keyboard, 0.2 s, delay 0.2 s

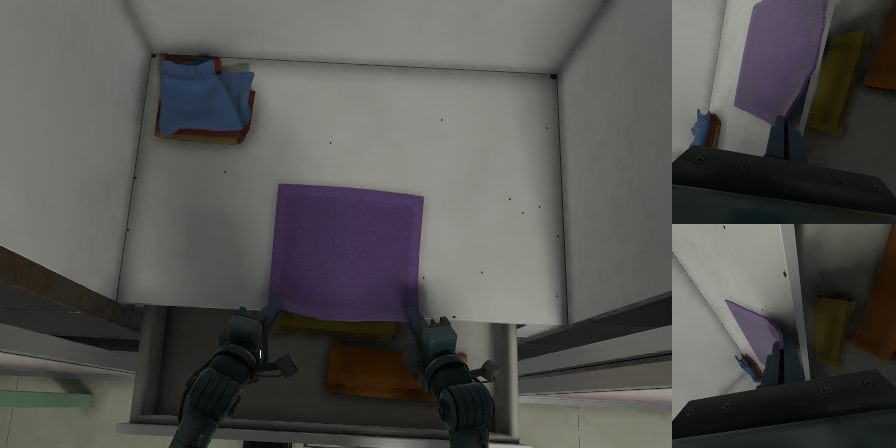R 141 1102 145, -26 66 70, -2 73 -69, 3. L -93 1096 157, 34 64 69, -3 74 -67, 3. Base. Camera 1916, 1 96 27, 100 -1 0

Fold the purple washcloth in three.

R> s3 x1 L> s3 k1 x3
